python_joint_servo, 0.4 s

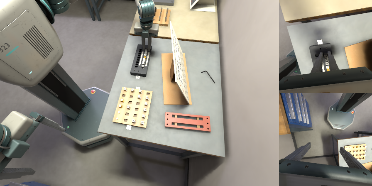R joints 101 57 -76 138 -68 101 -97, 393 -260 1074, 0 0 -100, 0 100 0, 128. L joints 82 82 -98 128 79 -78 -28, 412 440 846, 0 0 -100, 97 26 0, 22. Torso joints 687. Base. Camera 701 -162 1540, -24 38 -89, 89 44 -5
right.servo_j([1.769, 1.003, -1.335, 2.406, -1.195, 1.756, -1.690])
right.gripper.move(0.128)
left.servo_j([1.424, 1.424, -1.711, 2.226, 1.377, -1.358, -0.487])
left.gripper.move(0.022)
torso.move(0.687)
base.move(0.000, 0.000, 0.000)

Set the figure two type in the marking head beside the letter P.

right.servo_j([1.768, 1.003, -1.335, 2.406, -1.197, 1.755, -1.691])
left.servo_j([1.479, 1.385, -1.683, 2.265, 1.427, -1.426, -0.419])
